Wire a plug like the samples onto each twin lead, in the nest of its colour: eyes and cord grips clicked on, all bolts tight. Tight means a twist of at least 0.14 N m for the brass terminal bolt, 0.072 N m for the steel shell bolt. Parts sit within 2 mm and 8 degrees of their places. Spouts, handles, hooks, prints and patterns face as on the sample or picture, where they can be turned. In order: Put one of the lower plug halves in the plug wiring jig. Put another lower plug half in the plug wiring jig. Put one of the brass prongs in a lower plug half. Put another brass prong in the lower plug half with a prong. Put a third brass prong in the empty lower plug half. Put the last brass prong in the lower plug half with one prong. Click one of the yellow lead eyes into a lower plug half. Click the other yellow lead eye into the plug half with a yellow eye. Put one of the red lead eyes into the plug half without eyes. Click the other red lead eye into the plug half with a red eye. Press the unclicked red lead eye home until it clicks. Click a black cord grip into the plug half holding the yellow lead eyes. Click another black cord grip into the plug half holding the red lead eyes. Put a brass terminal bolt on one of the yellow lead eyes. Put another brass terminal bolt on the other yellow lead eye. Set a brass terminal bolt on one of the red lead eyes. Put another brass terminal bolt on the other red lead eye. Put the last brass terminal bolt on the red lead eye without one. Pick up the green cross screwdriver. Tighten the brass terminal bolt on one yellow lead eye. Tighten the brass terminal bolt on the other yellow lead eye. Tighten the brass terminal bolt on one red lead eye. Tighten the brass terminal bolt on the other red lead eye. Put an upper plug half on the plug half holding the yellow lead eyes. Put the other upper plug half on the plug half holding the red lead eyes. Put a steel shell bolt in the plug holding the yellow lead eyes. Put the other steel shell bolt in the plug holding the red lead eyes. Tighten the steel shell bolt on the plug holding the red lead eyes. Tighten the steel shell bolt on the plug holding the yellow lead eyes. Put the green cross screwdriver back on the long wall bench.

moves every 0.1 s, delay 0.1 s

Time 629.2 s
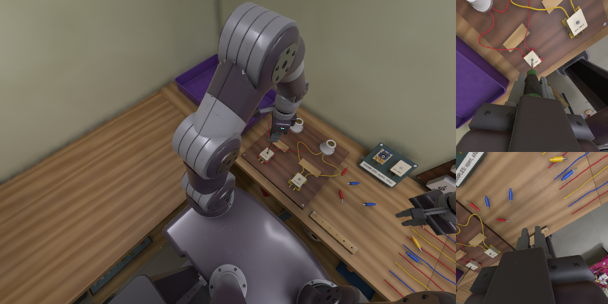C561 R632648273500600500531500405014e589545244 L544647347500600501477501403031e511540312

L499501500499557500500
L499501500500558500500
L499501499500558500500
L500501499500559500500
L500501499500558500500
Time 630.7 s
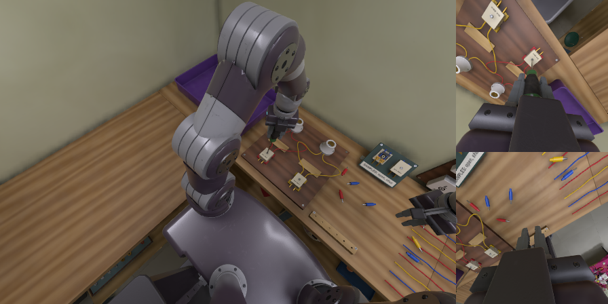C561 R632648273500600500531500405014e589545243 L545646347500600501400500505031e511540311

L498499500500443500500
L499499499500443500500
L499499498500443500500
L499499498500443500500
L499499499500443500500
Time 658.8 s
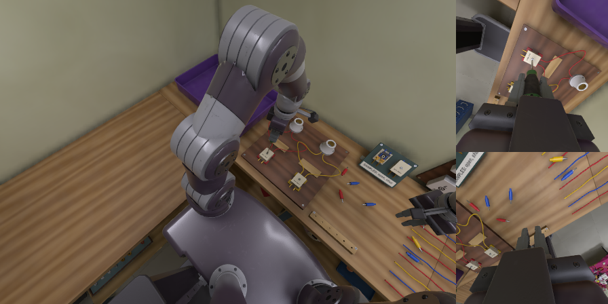C561 R632648273500600500531500405014e589545243 L545647347500600500539500592031e511541311

L499504499500493499500
L499503499500522500500
L499502498500545500500
L499501498500554500500
L499501499500556500500
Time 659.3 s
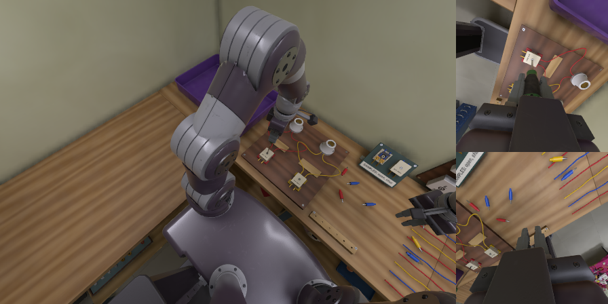C561 R632648273500600500531500405014e589545244 L545648347500600501562499579031e512541312

L498501499499557500500
L498501499499557500500
L498501499500556500500
L498501499500557500500
L498501499500557500500
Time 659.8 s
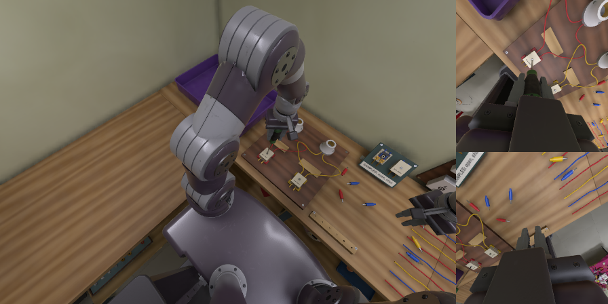C561 R632648273500600500531500405014e589545244 L545648346500600501599500485031e511541311

L498501500499556500500
L498501500499556500500
L498501500500557500500
L499501500500557500500
L499501500500556500500
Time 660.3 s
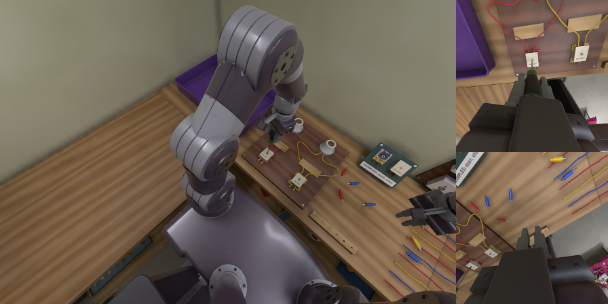C561 R632648273500600500531500405014e589545244 L544648347500600501534501406031e511541311

L499501500500556500500
L499501500500557500500
L499501500500557500500
L499501500500557500500
L500501500500557500500
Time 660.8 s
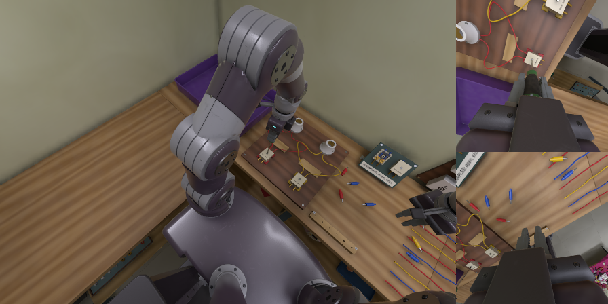C561 R632648273500600500531500405014e589545244 L544648347500600501435501424031e511541312

L500501500500553500500
L500501499500533500500
L499501499
hold
hold
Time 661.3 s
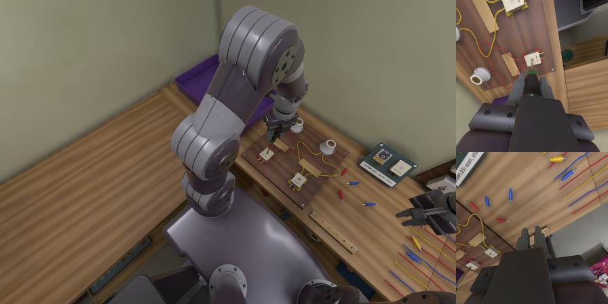C561 R632648273500600500531500405014e589545244 L544648347500600501403500474031e511541312

L499501499500526500500
L500501499500547500500
L500501499500534500500
L499501500499513500500
hold
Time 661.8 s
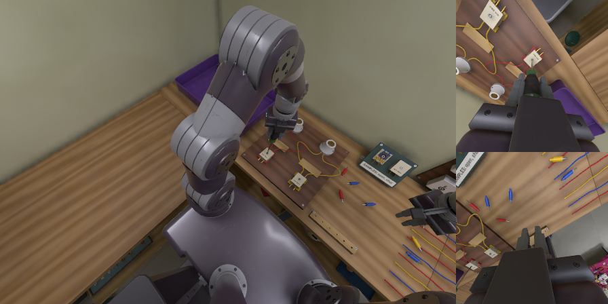C561 R632648273500600500531500405014e589545244 L545648348500600501402500518031e512541312

L499501499500501500500
hold
hold
L499498499500497500500
L499495499500489500500
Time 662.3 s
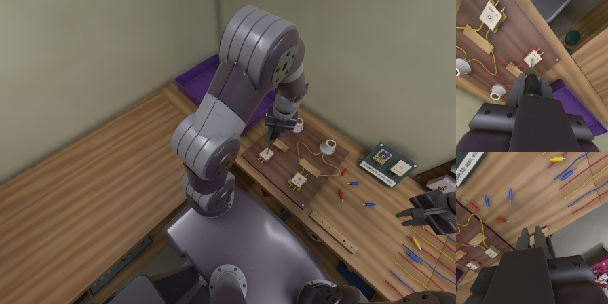C561 R632648273500600500531500405014e589545244 L545648348500600501402500518031e512541312

L498495499500471500500
L498497499500454500500
L498498499500447500500
L498499499500445500500
L499499499500445500500
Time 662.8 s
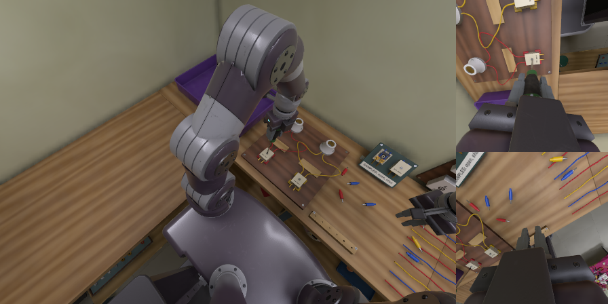C561 R632648273500600500531500405014e589545243 L544647347500600500415500448031e511541311

L499499499500445500500
L499499498500446500500
L499500498500450500500
L499503499500468500500
L499505499500490500500
